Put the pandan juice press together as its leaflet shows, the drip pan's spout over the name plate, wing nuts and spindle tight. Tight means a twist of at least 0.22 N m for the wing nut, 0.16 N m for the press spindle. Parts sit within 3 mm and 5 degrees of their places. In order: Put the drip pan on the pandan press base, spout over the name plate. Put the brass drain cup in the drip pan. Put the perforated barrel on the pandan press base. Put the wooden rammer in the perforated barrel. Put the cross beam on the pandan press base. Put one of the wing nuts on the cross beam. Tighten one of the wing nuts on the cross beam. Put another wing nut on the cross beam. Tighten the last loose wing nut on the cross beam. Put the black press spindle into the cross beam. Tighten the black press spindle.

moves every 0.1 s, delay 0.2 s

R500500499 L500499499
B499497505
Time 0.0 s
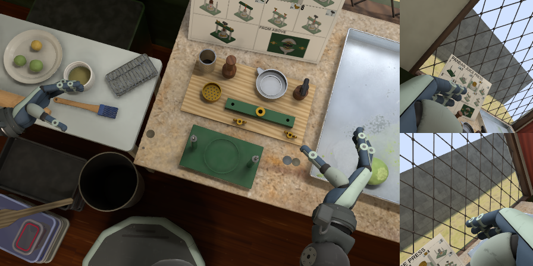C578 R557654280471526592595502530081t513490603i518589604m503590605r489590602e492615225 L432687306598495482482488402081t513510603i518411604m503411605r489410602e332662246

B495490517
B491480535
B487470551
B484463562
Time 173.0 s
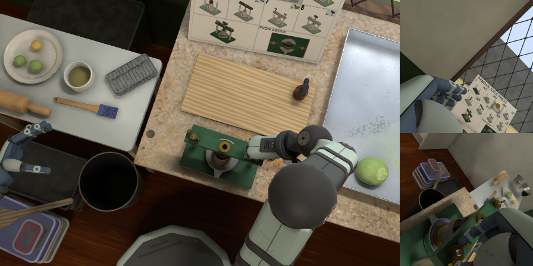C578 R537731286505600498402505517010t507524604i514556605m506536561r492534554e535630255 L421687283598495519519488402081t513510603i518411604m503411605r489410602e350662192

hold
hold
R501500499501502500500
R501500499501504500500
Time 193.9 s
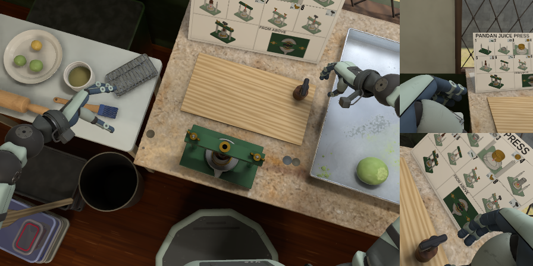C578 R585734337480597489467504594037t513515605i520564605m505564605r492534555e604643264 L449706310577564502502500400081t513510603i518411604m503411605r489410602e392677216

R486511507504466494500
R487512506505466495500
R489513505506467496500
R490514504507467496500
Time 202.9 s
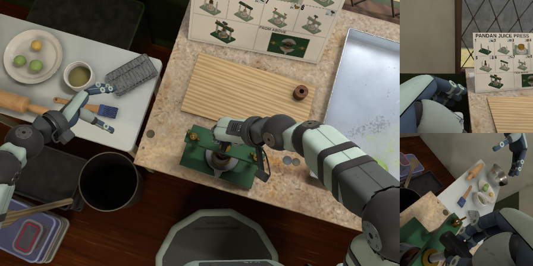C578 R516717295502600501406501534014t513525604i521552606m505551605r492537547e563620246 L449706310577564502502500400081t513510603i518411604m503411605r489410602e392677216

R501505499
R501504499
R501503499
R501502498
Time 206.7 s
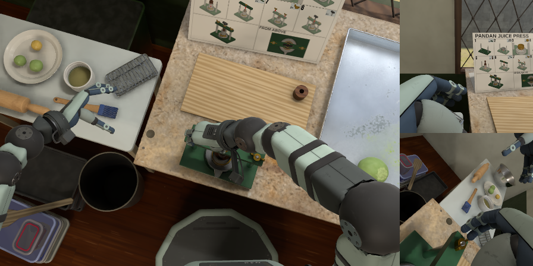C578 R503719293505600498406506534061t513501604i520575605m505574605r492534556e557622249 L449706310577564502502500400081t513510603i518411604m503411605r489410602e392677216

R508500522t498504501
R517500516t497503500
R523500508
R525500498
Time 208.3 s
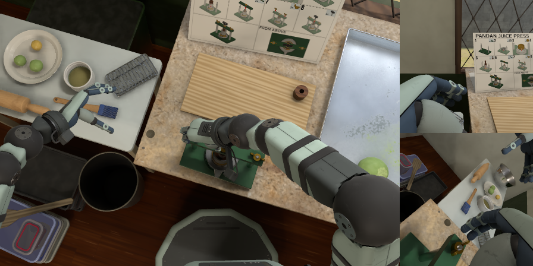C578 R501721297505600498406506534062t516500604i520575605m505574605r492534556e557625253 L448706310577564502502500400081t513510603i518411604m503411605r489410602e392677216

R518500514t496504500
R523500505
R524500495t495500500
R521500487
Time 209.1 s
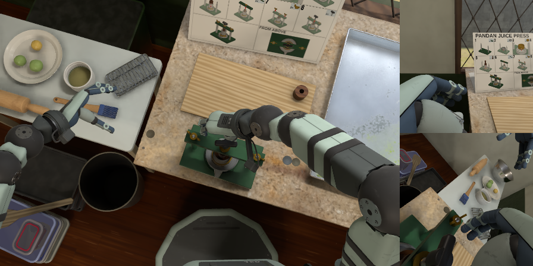C578 R512721297505600498406505534054t509508604i520575605m505574605r492534556e565623252 L449706310577564502502500400081t513510603i518411604m503411605r489410602e392677216

R479500488t505497500
R476500498t506500500
R478500508
R485500517t503504501
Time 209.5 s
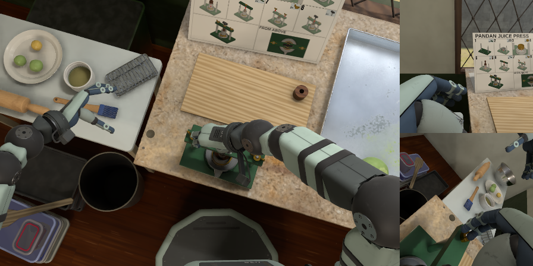C578 R505721292505600498406506534063t512499604i520575605m505574605r492534556e560623251 L449706310577564502502500400081t513510603i518411604m503411605r489410602e392677216

R494500522t501505501
R504500522
R509500518t498505500
R508500510t497503500
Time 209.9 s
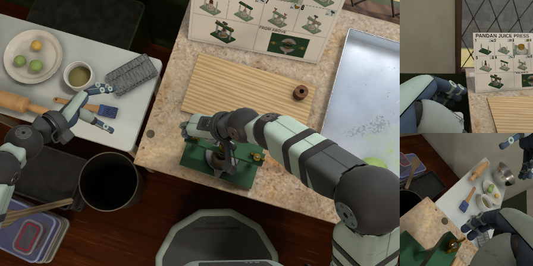C578 R501722300505600498406506534059t516503605i520575605m505574605r492534556e558627255 L448706310577564502502500400081t513510603i518411604m503411605r489410602e392677216

Rt496502500
Rt496500500
Rt496499499
R505499499
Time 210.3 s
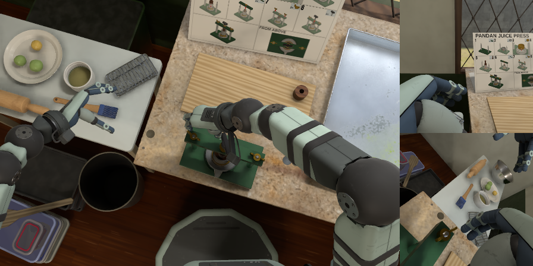C578 R503722303505600498406505534055t515507605i520575605m505574605r492534556e559628257 L449706310577564502502500400081t513510603i518411604m503411605r489410602e392677216

R514499501t497497499
R522499500
R524500493t498495500
R519500484t499495500
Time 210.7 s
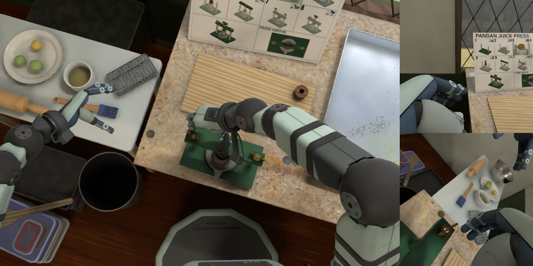C578 R506722303505600498406505534054t512508604i520575605m505574605r492534556e560627257 L448706310577564502502500400081t513510603i518411604m503411605r489410602e392677216

R512500478t500494500
R502500476
R492500477t502495500
R484500483t504497500
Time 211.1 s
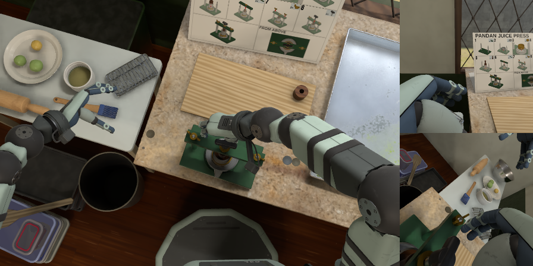C578 R512722297505600498406505534058t509504604i520575605m505574605r492534556e564624254 L449706310577564502502500400081t513510603i518411604m503411605r489410602e392677216

R478500491
R477500501t505502501
R480500511t504504501
R487500519t503505501
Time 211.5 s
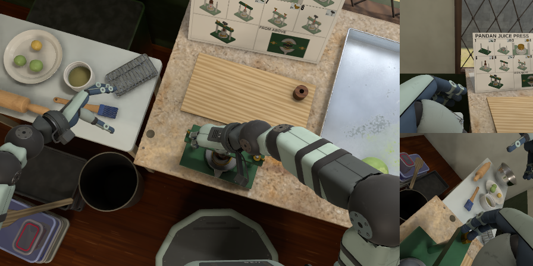C578 R504722292505600498406506533064t512498604i520575605m505574605r492534556e559624251 L449706310577564502502500400081t513510603i518411604m503411605r489410602e392677216

R497500523t501507500
R507500522t499507500
R516500517
R522500509t496503500
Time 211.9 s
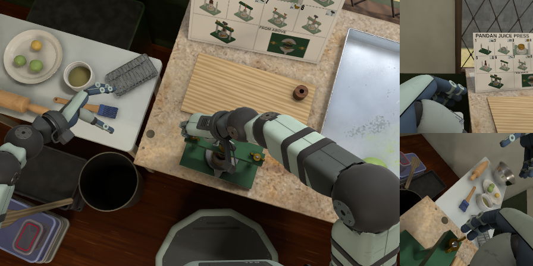C578 R501722300505600498406506534059t517503605i520575605m505574605r492534556e557627255 L448706310577564502502500400081t513510603i518411604m503411605r489410602e392677216

R525500500
R523500491t495499500
R517500482t496497500
R509500476t497495500
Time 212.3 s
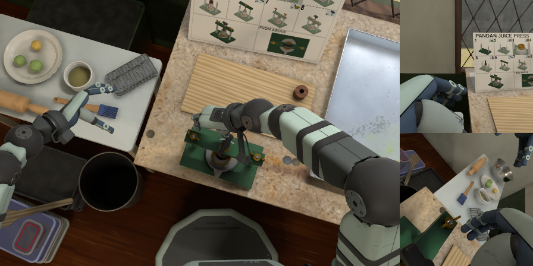C578 R509723303505600498406505534053t514509605i520575605m505574605r492534556e561627257 L448706310577564502502500400081t513510603i518411604m503411605r489410602e392677216

R499500475t500494500
R490500478t502494500
R482500485t504495500
R477500494t506498500
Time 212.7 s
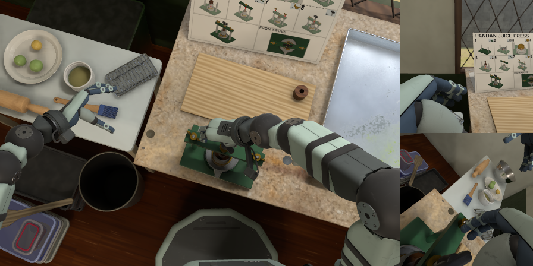C578 R511723294505600498406505534059t507503604i520575605m505574605r492534556e563623252 L449706310577564502502500400081t513510603i518411604m503411605r489410602e392677216

R476500504t506501500
R481500513t505504500
R490500520t503505500
R500500523t500505500
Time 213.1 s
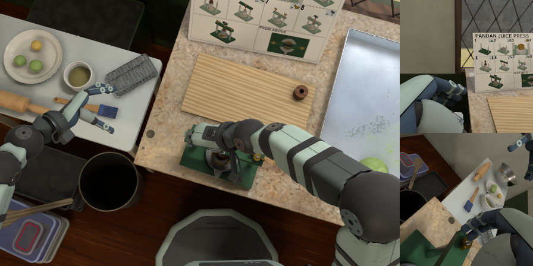C578 R502723293505600498406506533063t514499604i520575605m505574605r492534556e558624252 L448706310577564502502500400081t513510603i518411604m503411605r489410602e392677216

R509500521
R517500515t497504501
R523500506t496502501
R525500497t495501500
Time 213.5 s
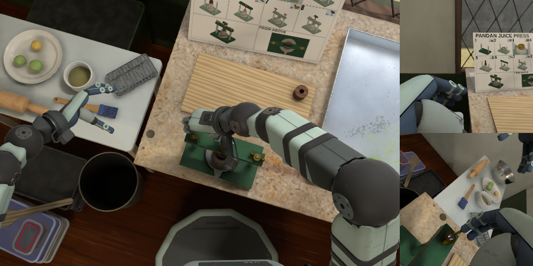C578 R504723303505600498406505534057t517505604i520575605m505574605r492534556e559628257 L448706310577564502502500400081t513510603i518411604m503411605r489410602e392677216

R522500488t495498500
R516500482500497500500
R509500480500490500500t498495500
R505499483500480500500t500494500
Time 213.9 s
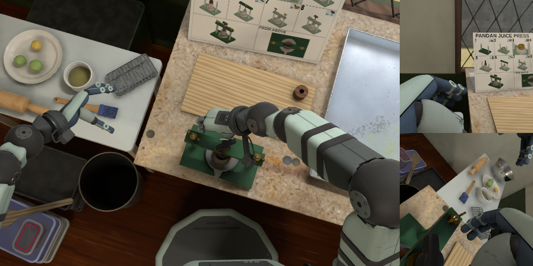C578 R512724300505600498406505532054t510508605i520575605m505574605r492534556e564626255 L449706310577564502502500400081t513510603i518411604m503411605r489410602e392677216

R504499489500468501500t502494500
R504499494499459501500
R505499497499455501500t503499500
R505499498499457501500t502501500
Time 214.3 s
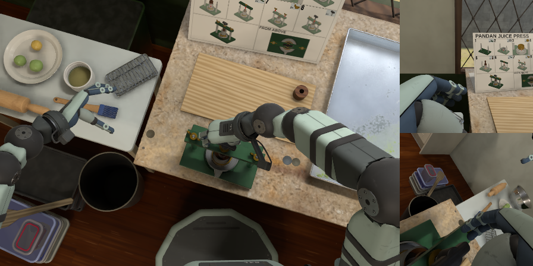C578 R514724295505600500401505491060t511503605i520575605m505574605r492534556e566628259 L449706310577564502502500400081t513510603i518411604m503411605r489410602e392677216

R504500497500461501500
R503500497500469500500
R502499498500484500500t500501500
hold
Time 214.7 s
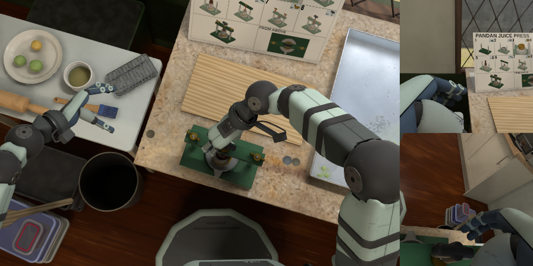C578 R515724295504600503420505440059t512503605i520575605m505574605r492534556e563634265 L448706310577564502502500400081t513510603i518411604m503411605r489410602e392677216

hold
R502500499500500500500
hold
hold
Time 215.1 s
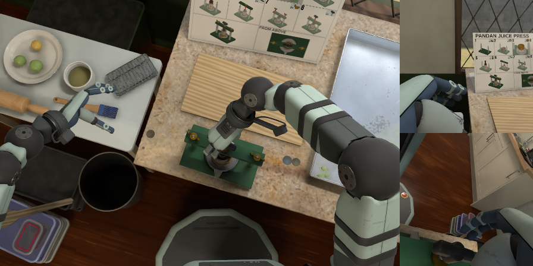C578 R516724295504600503423505437058t512504605i520575605m505574605r492534556e563635265 L449706310577564502502500400081t513510603i518411604m503411605r489410602e392677216

R501500498500504500500t500501500i500497500m500497500
R501500498500508500500t500505500i500494500m500494500
R502500498500510500500t500508500i500490500m500491500
R502500498500511500500t500511500i500489500m500490500
R502500499500519500500t500510500i500495500m500495500
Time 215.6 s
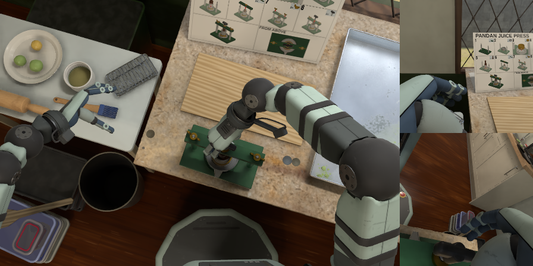C578 R515724294504600503420505441055t513505605i520572605m505572605r492534556e563634265 L448706310577564502502500400081t513510603i518411604m503411605r489410602e392677216

R501499499501527500500t500503500i500496500m500495500
R501499499501532499500t500503500m500498500
R502499499501532499500t500503499i500497499m500497499
R502500500501532500500t501513497i499493499m500492498r500500498
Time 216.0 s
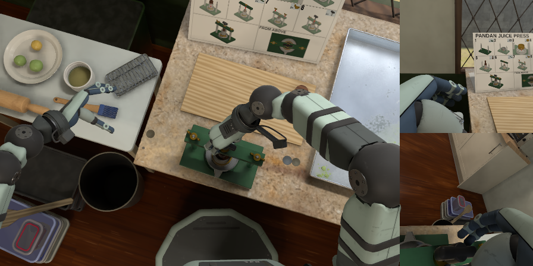C578 R516724294505600501405505469036t513515605i520563605m505563605r492534556e566629260 L449706310577564502502500400081t513510603i518411604m503411605r489410602e392677216

R502500500501532500500t501515497i499492499
R502499500500533500500t501504499i500498500m500495499r500500497
R501499499500532500500t500499501i500499501m500496500
R501499499501532499500t500497501m500497500r500500498
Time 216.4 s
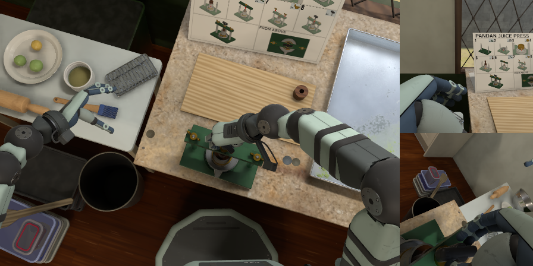C578 R516724294505600499401505515022t513524603i519556604m505560605r492534554e566624254 L449706310577564502502500400081t513510603i518411604m503411605r489410602e392677216

R501500499501530499500r500500498
R502500499500520500500t500502500i500498500m499495499
Rr500501499
R503500499500501500500t501502500
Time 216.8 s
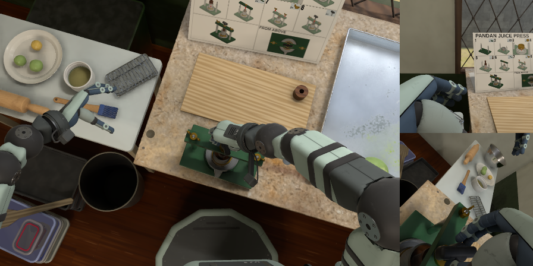C578 R515724294504600497417505556025t512521604i519556605m506560605r492534551e561621248 L448706310577564502502500400081t513510603i518411604m503411605r489410602e392677216

Rt501501500r500500501
Rt500499500i500501500m500496500
Rr500499502e514503508
R501500499m500497499e530506516
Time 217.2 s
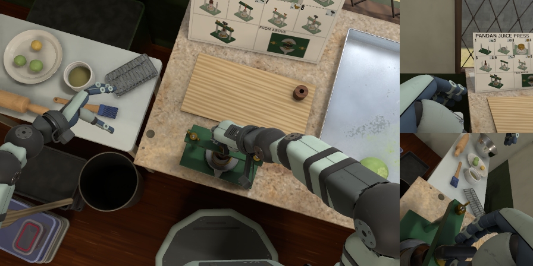C578 R516724294504600497419505558023t513522604i519555605m505560606r492535551e561621248 L448706310577564502502500400081t513510603i518411604m503411605r489410602e392677216

Re537511521
R502499499r500500501e536514521
R501499498e534517521
Rt500499500i500504500m500500499r500500503e531520521
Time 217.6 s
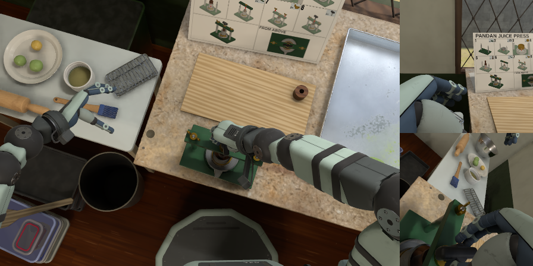C578 R516724294504600497419505558024t512521604i519556605m506559606r492534553e575625255 L449706310577564502502500400081t513510603i518411604m503411605r489410602e392677216

R501499498500499500500t500496500i500506500m500502499e529523521
R501498499m500503500e522520516
Re510512509
Rm500501500
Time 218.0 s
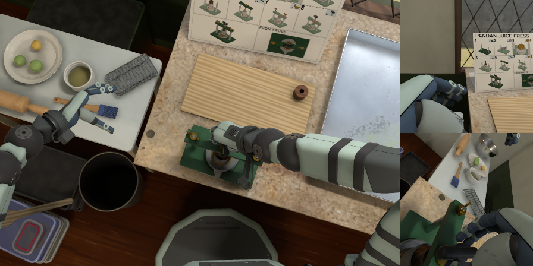C578 R516724294504600496419506558029t512519604i519560605m506561605r492534555e587633262 L449706310577564502502500400081t513510603i518411604m503411605r489410602e392677216

hold
Rm500499500
R501500500500503500500
R501500501500507500500
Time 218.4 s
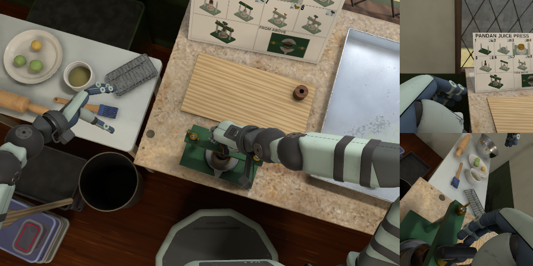C578 R516724294504600496419506558032t512517604i519562605m506562605r492534556e588634263 L448706310577564502502500400081t513510603i518411604m503411605r489410602e392677216

R500500501500509500500
R499499500501509500500
R500500500501513500500
R501500500500518500500
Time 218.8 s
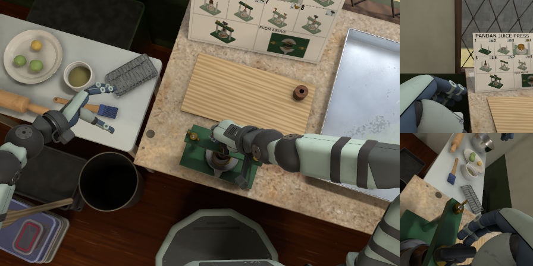C578 R515724295504600496425506565032t512517604i519562605m506561605r492534556e585633263 L449706310577564502502500400081t513510603i518411604m503411605r489410602e392677216

R501499499500521500500t501501500
R502499499500522500500
R502500499501522500500m499499500
R502500499501522500500t503502501
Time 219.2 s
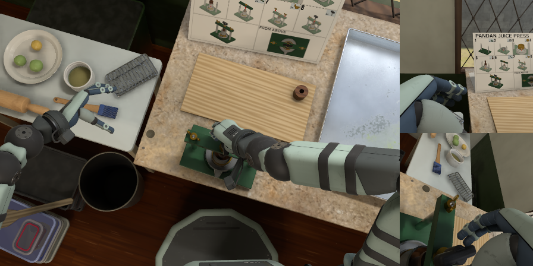C578 R515724295503600495444506582034t510516604i519562605m506563605r492534556e577629260 L449706310577564502502500400081t513510603i518411604m503411605r489410602e392677216

R502500499500522499500t504502501
R502500500500522499500t506502500m498497499
R502500500500522500500t507502500
R502500499501522500500t508503500m498496499e477501497
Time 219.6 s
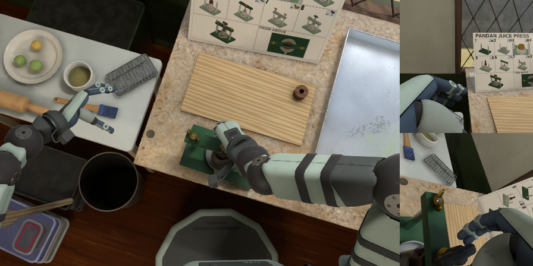C578 R515724295501600494471506596034t509516605i519562605m506564606r492534556e567627257 L448706310577564502502500400081t513510603i518411604m503411605r489410602e392677216

R502500499501519500500m498496499
R502499499500495500500t511504500m497495499
Rt514504500m497494499
Rt514504500m497494499
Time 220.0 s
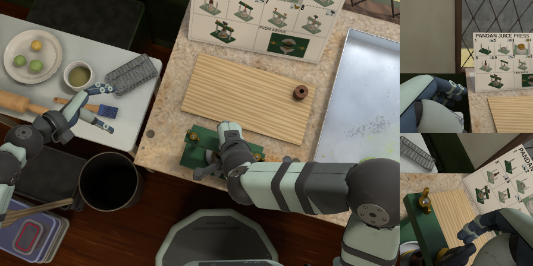C578 R515724295500600495495505600035t505516604i519562605m507564606r492534556e563627257 L448706310577564502502500400081t513510603i518411604m503411605r489410602e392677216

Rt513505499
R501500499m497494498
R501500499500500500500t513502499i500503500m497496498
R501499499500494500500t514499500i500506500m496500499
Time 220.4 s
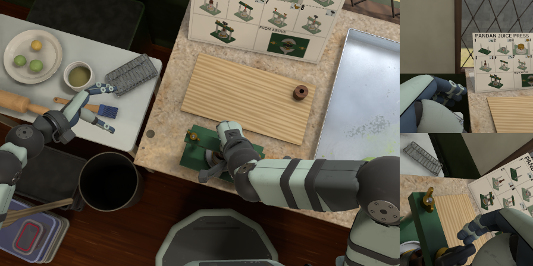C578 R515724295500600495484505599035t509516604i519562605m506564606r492534556e565627257 L448706310577564502502500400081t513510603i518411604m503411605r489410602e392677216

R501498499500488500500t515494500i500509500m496505499
R501496499499480500500t515489500i500511500m496510499
R501494499499477501500t513487499i500510500m497513499
R502489499499482502500t507489499m501510500
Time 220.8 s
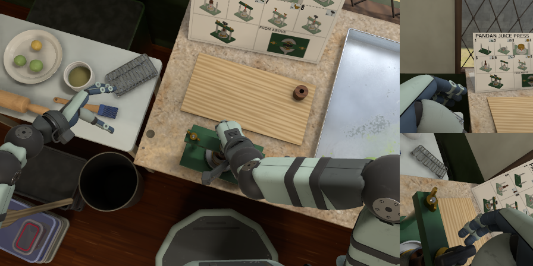C578 R515724295501600495474505597040t513513604i520567605m504565605r492534556e568627258 L449706310577564502502500400081t513510603i518411604m503411605r489410602e392677216

R507484501499491504500t496494500m503505501
R519478504497499507500t489499501m504501501
R533475508495505511500t488502501
R546477512493508515500m501499500
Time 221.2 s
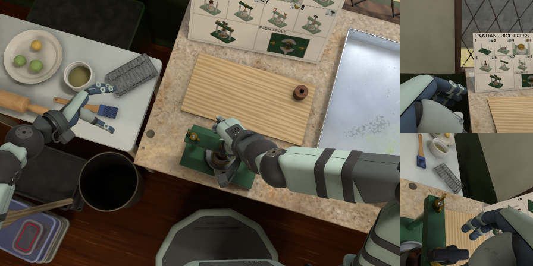C578 R517719295498600493451505587065t523500604i520576605m504577605r492534556e585628257 L448706310577564502502500400081t513510603i518411604m503411605r489410602e392677216

R554482514492509517500
R558486515492508518500
R557489514493508518500
R558492514494509518500
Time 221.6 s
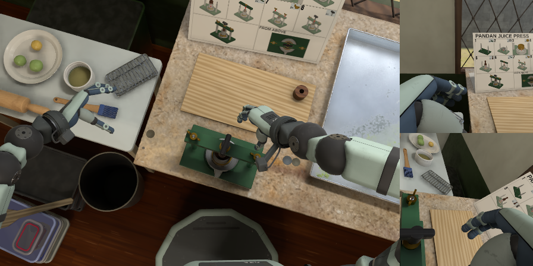C578 R536710300476596485459504591062t513502605i520577605m505577605r492534556e615637248 L449706310577564502502500400081t513510603i518411604m503411605r489410602e392677216

R558493514495509518500
R558495514495509518500
R558496513495508518500
R557497513496508517500
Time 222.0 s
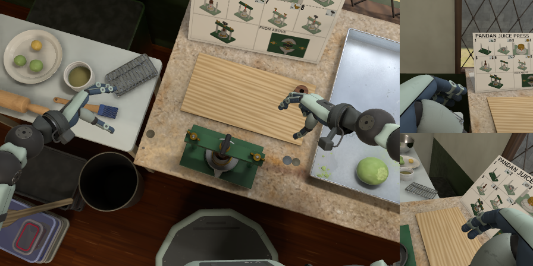C578 R556707305453586482468502595062t513502605i520577605m505577605r492534556e632651238 L449706310577564502502500400081t513510603i518411604m503411605r489410602e392677216

R552498512497508516500
R539499508497506512500
R526499505498504508500
R512499502
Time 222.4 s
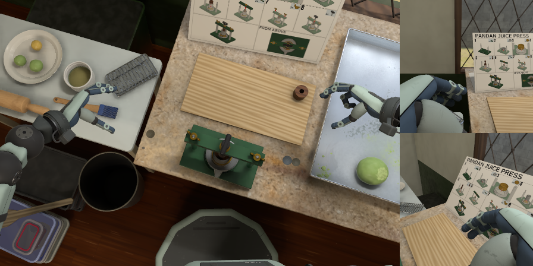C578 R579706311430570484478501598062t513502605i520577605m505577605r492534556e642667228 L449706310577564502502500400081t513510603i518411604m503411605r489410602e392677216

hold
hold
hold
hold
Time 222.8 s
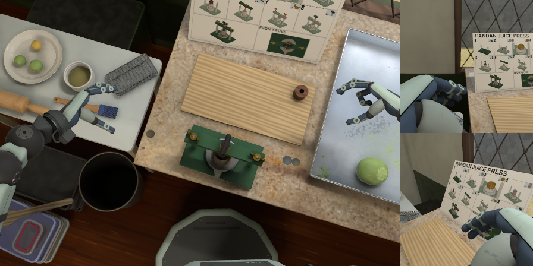C578 R586706312425564485482501598062t513502605i520577605m505577605r492534556e643671226 L449706310577564502502500400081t513510603i518411604m503411605r489410602e392677216

hold
R499499499
hold
hold
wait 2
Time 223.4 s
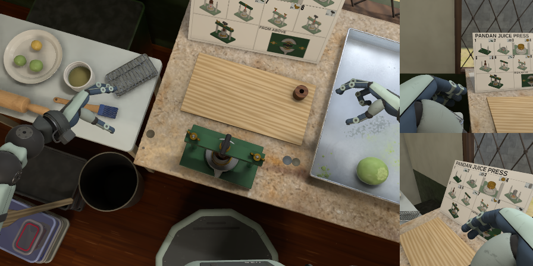C578 R585705313425565485482501598062t513502605i520577605m505577605r492534556e643671227 L449706310577564502502500400081t513510603i518411604m503411605r489410602e392677216

hold
hold
hold
hold
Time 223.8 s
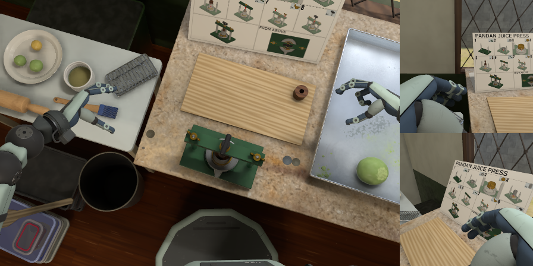C578 R585705313425565485482501598062t513502605i520577605m505577605r492534556e643671227 L449706310577564502502500400081t513510603i518411604m503411605r489410602e392677216

hold
hold
hold
hold
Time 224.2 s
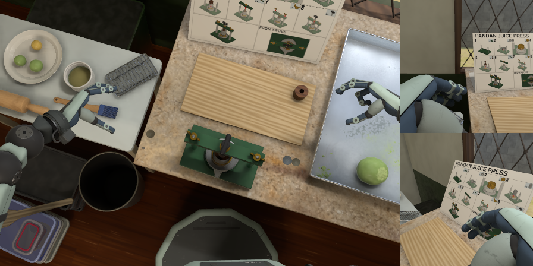C578 R585705313425565485482501598062t513502605i520577605m505577605r492534556e643671227 L449706310577564502502500400081t513510603i518411604m503411605r489410602e392677216

done
